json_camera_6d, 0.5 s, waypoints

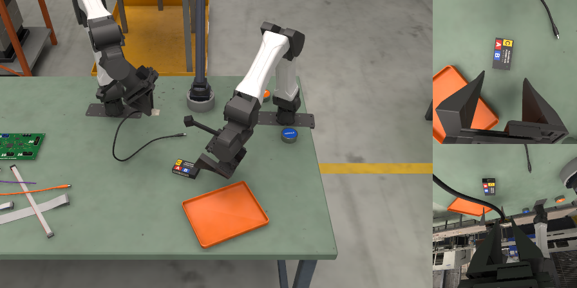R -194 -98 1222, 65 58 49, 10 -71 70, 23. L -41 35 1247, -39 53 76, 41 -63 65, 75. Camera 988, -1 -71 -71
{"right": {"position": [-0.194, -0.098, 1.222], "rotation": [-0.755, 0.405, 0.515, 0.099, -0.706, 0.701], "gripper": 0.023}, "left": {"position": [-0.041, 0.035, 1.247], "rotation": [-0.823, -0.568, -0.029, 0.415, -0.634, 0.653], "gripper": 0.075}}

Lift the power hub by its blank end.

{"right": {"position": [-0.217, -0.091, 1.222], "rotation": [-0.754, 0.412, 0.512, 0.095, -0.702, 0.705], "gripper": 0.019}, "left": {"position": [-0.052, 0.040, 1.260], "rotation": [-0.833, -0.550, -0.066, 0.382, -0.657, 0.650], "gripper": 0.075}}
